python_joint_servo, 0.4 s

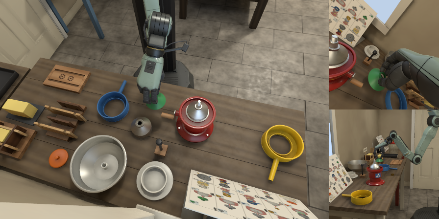R joints -11 21 122 -21 -106 15, 626 45 199, 6 -7 -100, 95 -31 8, 19, tips 19 38 148, 31 76 149, 7 76 149, -14 52 67. Torso joints 598. Base. Camera 1028 131 847, -46 -6 -88, -2 100 -6
arm.servo_j([-0.191, 0.373, 2.130, -0.372, -1.842, 0.267])
arm.gripper.move(0.019)
arm.move_thumb(0.019, 0.038, 0.148)
arm.move_index(0.031, 0.076, 0.149)
arm.move_middle(0.007, 0.076, 0.149)
arm.move_ring(-0.014, 0.052, 0.067)
torso.move(0.598)
base.move(0.000, 0.000, 0.000)

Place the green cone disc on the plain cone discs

arm.servo_j([-0.209, 0.577, 1.992, -0.232, -1.873, 0.123])
arm.gripper.move(0.004)
arm.move_thumb(0.021, 0.049, 0.145)
arm.move_index(0.030, 0.071, 0.148)
arm.move_middle(0.008, 0.071, 0.148)
